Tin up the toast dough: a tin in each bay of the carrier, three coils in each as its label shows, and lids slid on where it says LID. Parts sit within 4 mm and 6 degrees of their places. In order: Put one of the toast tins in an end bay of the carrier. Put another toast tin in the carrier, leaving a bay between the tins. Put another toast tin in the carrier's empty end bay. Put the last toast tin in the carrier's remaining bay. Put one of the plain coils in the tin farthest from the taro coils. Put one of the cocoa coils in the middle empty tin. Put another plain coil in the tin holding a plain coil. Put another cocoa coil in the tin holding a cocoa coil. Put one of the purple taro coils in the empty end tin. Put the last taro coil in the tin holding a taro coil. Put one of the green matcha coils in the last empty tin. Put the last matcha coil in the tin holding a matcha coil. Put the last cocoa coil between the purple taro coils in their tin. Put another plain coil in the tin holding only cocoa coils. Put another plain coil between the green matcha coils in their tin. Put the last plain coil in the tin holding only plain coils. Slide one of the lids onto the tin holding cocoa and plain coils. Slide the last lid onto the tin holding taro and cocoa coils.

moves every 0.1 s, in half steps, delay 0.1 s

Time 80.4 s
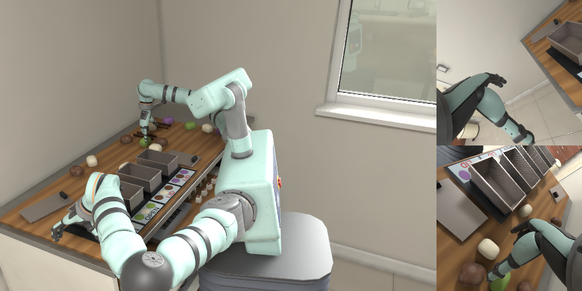C528 R421683625518590538461543419061t513489603i513589604m505537567e490643614 L408667431500600500599500486081t513520598i517402599m503401600e468627363

R504508499500498500500t500510501i500495501
R506528500t500515501i500490501m500500499
R505544503498498501500t500510501i500488501
R505552506498496501500t500505500i500491500
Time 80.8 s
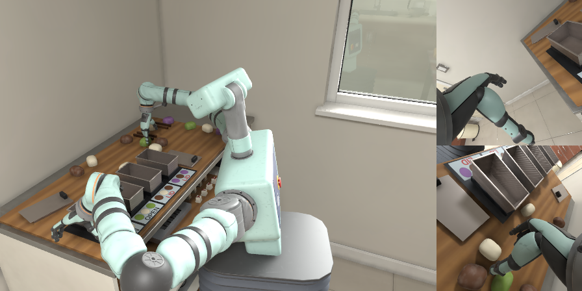C528 R422688625518591538461542418046t513500604i513580606m505536562e491645614 L408667431500600500599500486081t513520598i517402599m503401600e468627363

R507554508t500503500i500497499
R508550509t500504500
R507542508t500509500i500495500m500500498
R505532506t500501500i500499500m500501500
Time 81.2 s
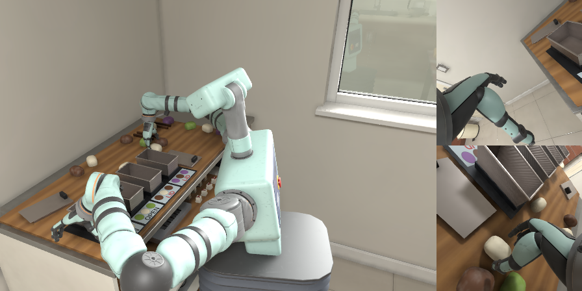C528 R423700627517591538463542417038t513505605i513575605m505536562e492650614 L408667431500600500599500486081t513520598i517402599m503401600e468627363

R504520505t500498500m500500501
R503506500m500500501
Rt500498500
Ri500502500
hold
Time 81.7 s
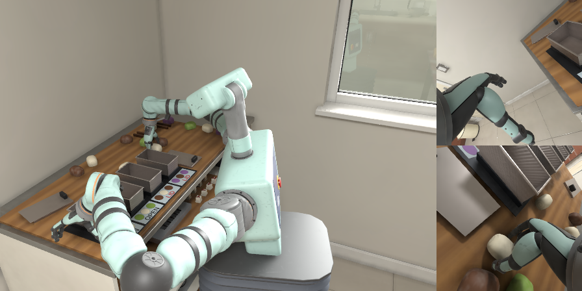C528 R423704628517591538462542417038t513505605i513573605m505537563e492652614 L408667431500600500599500486081t513520598i517402599m503401600e468627363

Rt500504500i500495500
hold
Rt500504500i500495500
Rt500504500i500495500
Rt500504500i500495500
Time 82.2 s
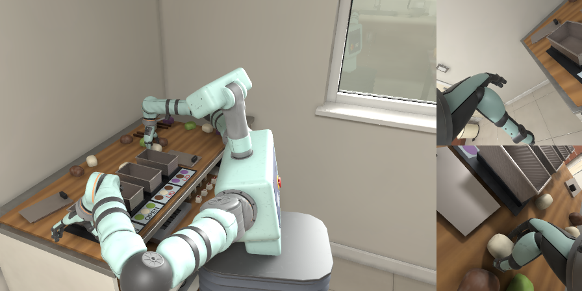C528 R423704628517591538463542417032t513508605i513568605m505537563e492652615 L408667431500600500599500486081t513520598i517402599m503401600e468627363

Rt500504500i500495500
Rt500504500i500495500
Rt500502500i500498500
Rt500505499i500495499m500500498
Rm500500497
Rt500506499i500494499
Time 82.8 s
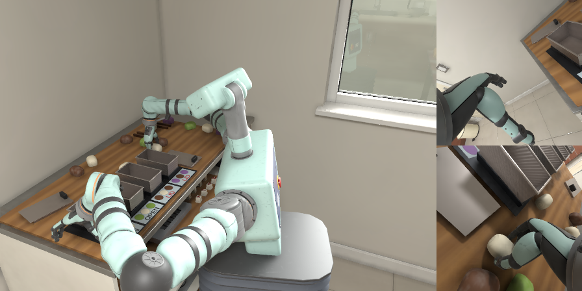C528 R423704628517591538463542417026t513511604i513563605m505537562e492652615 L408667431500600500599500486081t513520598i517402599m503401600e468627363

Rt500506500m500500497
hold
Rm500500497
hold
R502492499
